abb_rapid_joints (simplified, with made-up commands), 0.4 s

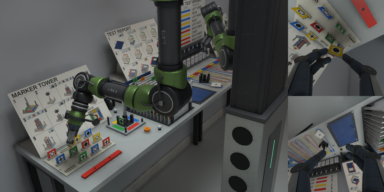R joints 44 -10 128 -29 -85 -114, 328 -514 265, 29 -11 -95, 34 94 0, 49, tips 0 -34 145, 12 33 146, -12 33 146. L joints 7 -8 100 -35 -91 -50, 467 334 114, 44 9 -89, -59 78 -21, 30, tips 0 24 145, 12 -28 147, -12 -19 145. Torso joints 845. Base. Camera -380 841 715, 60 -68 -43, -77 -64 -6
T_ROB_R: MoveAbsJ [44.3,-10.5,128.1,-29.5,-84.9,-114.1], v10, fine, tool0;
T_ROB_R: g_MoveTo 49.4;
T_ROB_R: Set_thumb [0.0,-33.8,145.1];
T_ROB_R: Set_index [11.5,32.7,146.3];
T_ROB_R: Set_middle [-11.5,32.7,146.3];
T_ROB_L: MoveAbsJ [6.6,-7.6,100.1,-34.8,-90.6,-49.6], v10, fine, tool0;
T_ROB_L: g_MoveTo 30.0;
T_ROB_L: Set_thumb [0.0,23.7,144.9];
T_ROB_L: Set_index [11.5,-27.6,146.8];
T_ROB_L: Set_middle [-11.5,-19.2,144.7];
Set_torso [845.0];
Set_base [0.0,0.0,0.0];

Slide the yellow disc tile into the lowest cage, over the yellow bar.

T_ROB_R: Set_thumb [0.0,-34.1,145.1];
T_ROB_R: Set_index [11.5,32.5,146.4];
T_ROB_R: Set_middle [-11.5,32.5,146.4];
T_ROB_L: MoveAbsJ [-6.2,-2.9,101.7,-15.6,-110.1,0.3], v300, fine, tool0;
T_ROB_L: g_MoveTo 15.1;
T_ROB_L: Set_thumb [0.0,17.3,142.7];
T_ROB_L: Set_index [11.5,-17.5,144.7];
T_ROB_L: Set_middle [-11.5,-19.4,144.5];
Set_base [0.1,0.1,0.0];
